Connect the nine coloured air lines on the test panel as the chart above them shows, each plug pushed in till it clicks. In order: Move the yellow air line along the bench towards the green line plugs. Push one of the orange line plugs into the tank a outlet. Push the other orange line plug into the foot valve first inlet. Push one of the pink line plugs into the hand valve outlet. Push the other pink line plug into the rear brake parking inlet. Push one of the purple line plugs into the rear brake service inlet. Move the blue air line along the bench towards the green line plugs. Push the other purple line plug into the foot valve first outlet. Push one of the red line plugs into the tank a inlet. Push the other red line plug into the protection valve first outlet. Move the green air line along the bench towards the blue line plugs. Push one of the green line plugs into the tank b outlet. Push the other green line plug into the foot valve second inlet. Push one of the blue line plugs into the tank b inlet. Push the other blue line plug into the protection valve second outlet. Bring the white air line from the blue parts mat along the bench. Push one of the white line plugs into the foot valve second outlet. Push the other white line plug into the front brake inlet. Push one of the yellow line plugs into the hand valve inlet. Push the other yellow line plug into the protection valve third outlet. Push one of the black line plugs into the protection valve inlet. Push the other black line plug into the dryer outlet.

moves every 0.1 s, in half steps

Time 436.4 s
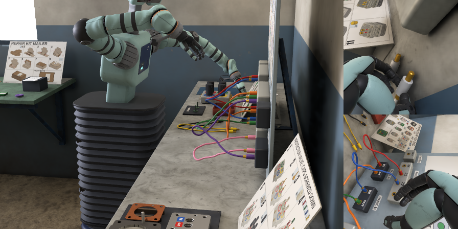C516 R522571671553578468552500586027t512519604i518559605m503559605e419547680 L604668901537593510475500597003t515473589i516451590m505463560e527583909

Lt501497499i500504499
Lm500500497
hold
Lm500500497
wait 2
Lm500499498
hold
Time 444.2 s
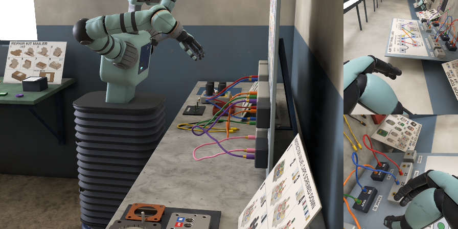C516 R522571671553578468552500586027t512519604i518559605m503559605e419547679 L546513904564572473501534594081t512511603i517414605m503411605e488549926

hold
L497510502t500497501i500502500m500504500
L498530504t500492501i500507500m500509500
L502556511t500488501i500509500m500512500
L504580519t500488500i500507499m500512500e461554521
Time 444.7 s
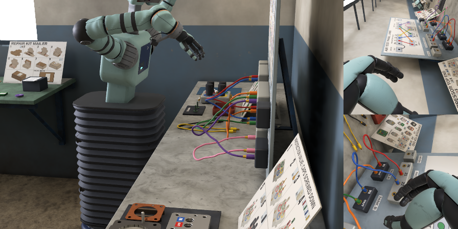C516 R522571671553579468552500586027t512519604i518559605m503559605e419547679 L546522906564572473501534594066t513501605i517423606m504421605e483554929

L505594525t500489500i500508499m500512500e465558519
L506596526503502501500t500489500i500510500m500512500
L508596525509504507500t500486500i500511500m500512500
L508594525511508510500t500488500i500511500m500511500
L508594525513510513500t500497500i500502500m500501500
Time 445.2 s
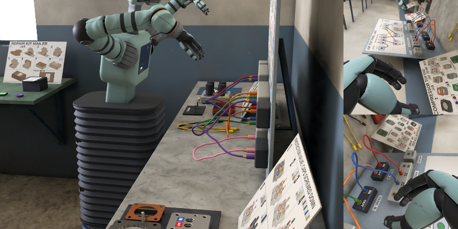C516 R522571671553578468552500586027t512519604i518559605m503559605e419547679 L549550913559577474504529596033t513484605i517437606m504438605e474567932

L509594527515508514500t501492498i500506499m500503499e494510501
L509594527517508513500t500498500i500503500m500502500
L510594524517508513500t500497500i500504500
L510594524517508513500t500491498i500508498m500505499
L508594525516510511500t500499500i500502500m500501500e504498500
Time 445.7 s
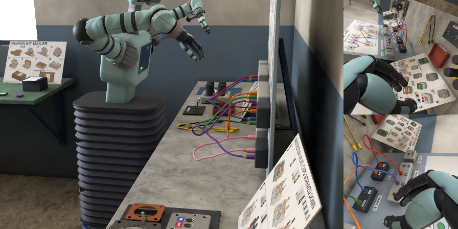C516 R522571671553578468552500586027t512519604i518559605m503559605e419547679 L552575919548586482509516598025t513479604i517442605m504441605e472567932

L508594525516510511500t500502500i501498500e512496500
L510594524518508510500e513494499
L509594523519508512500t500503501e520492498
L508594525519508512500i500499500e526488496
L510594524520508509500e532478495
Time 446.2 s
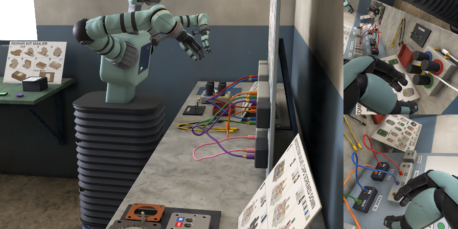C516 R522571671553578468552500586027t512519604i518559605m503559605e419547679 L555606927536593493518501598028t513481605i518441605m504441605e477565931

L509594523518508508500e540470493
L508594521517510509500e551470488
L509596523520508509500e561474482
L509594523520508509500e569482480
L507594519518508508500e570500481
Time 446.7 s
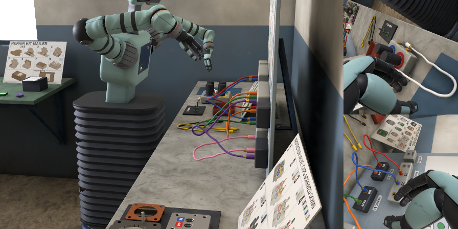C516 R522571671553578468552500586027t512519604i518559605m503559605e419547680 L557634934527596506527487595028t513481605i518441605m504441605e493558927

L508588514517508506500e558516484
L505574509515508505500e547524489
L500552504509504504500
L498530501
L497510499502500499500
